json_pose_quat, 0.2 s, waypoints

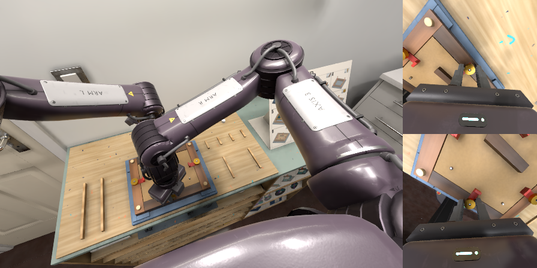R 339 -6 72, 0 0 -100, 63 -77 0, 27. L 519 -6 73, 0 0 -100, 73 -68 0, 27. Base. Camera 128 -27 629, 58 -22 -78, -35 -94 0
{"right": {"position": [0.339, -0.006, 0.072], "rotation": [0.001, -0.942, -0.336, 0.002], "gripper": 0.027}, "left": {"position": [0.519, -0.006, 0.073], "rotation": [0.001, 0.918, 0.397, -0.001], "gripper": 0.027}, "base": [0.000, 0.000, 0.000]}

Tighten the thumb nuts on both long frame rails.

{"right": {"position": [0.339, -0.006, 0.081], "rotation": [0.001, -0.838, -0.546, 0.002]}, "left": {"position": [0.520, -0.006, 0.080], "rotation": [0.001, 0.800, 0.600, -0.001]}}
